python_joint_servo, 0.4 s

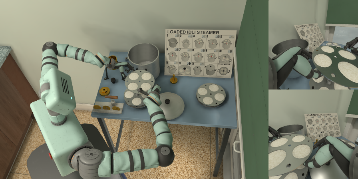R joints 76 41 -67 99 65 -44 101, 536 68 177, -12 70 -71, 98 18 2, 29, tips 12 11 105, 13 68 105, 5 37 62. L joints 50 89 -54 123 60 -31 106, 504 228 179, 16 -68 -71, -98 -21 -2, 28, tips 13 -11 104, 13 -67 105, 5 -36 62. Torso joints 249. Base. Camera 89 -786 1412, 24 58 -78, 85 -51 -12
right.servo_j([1.334, 0.713, -1.172, 1.727, 1.129, -0.773, 1.761])
right.gripper.move(0.029)
right.move_thumb(0.012, 0.011, 0.105)
right.move_index(0.013, 0.068, 0.105)
right.move_middle(0.005, 0.037, 0.062)
left.servo_j([0.875, 1.549, -0.936, 2.144, 1.039, -0.535, 1.858])
left.gripper.move(0.028)
left.move_thumb(0.013, -0.011, 0.104)
left.move_index(0.013, -0.067, 0.105)
left.move_middle(0.005, -0.036, 0.062)
torso.move(0.249)
base.move(0.000, 0.000, 0.000)

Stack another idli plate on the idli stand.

right.servo_j([1.334, 0.713, -1.172, 1.725, 1.131, -0.771, 1.758])
right.gripper.move(0.028)
right.move_thumb(0.013, 0.011, 0.105)
right.move_middle(0.005, 0.037, 0.063)
left.servo_j([0.877, 1.547, -0.937, 2.143, 1.041, -0.536, 1.857])
left.move_thumb(0.014, -0.012, 0.105)
left.move_index(0.013, -0.068, 0.105)
base.move(-0.012, 0.010, 0.008)
